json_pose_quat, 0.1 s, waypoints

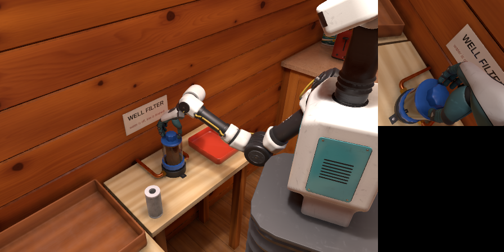R 574 -248 203, 0 0 -100, 99 10 0, 57, tips 15 11 124, 21 83 126, 4 83 126, -13 83 121, -27 86 109. Base. Camera 59 612 956, 36 -73 -58, -91 -42 -4
{"arm": {"position": [0.574, -0.248, 0.203], "rotation": [0.001, 0.670, 0.742, 0.002], "gripper": 0.057, "thumb": [0.015, 0.011, 0.124], "index": [0.021, 0.083, 0.126], "middle": [0.004, 0.083, 0.126], "ring": [-0.013, 0.083, 0.121], "little": [-0.027, 0.086, 0.109]}, "base": [0.000, 0.000, 0.000]}

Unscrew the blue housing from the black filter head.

{"arm": {"position": [0.574, -0.247, 0.203], "rotation": [0.003, 0.663, 0.748, 0.003], "gripper": 0.052, "thumb": [0.015, 0.016, 0.124], "index": [0.021, 0.078, 0.126], "middle": [0.004, 0.078, 0.126], "ring": [-0.013, 0.078, 0.121], "little": [-0.027, 0.081, 0.109]}}
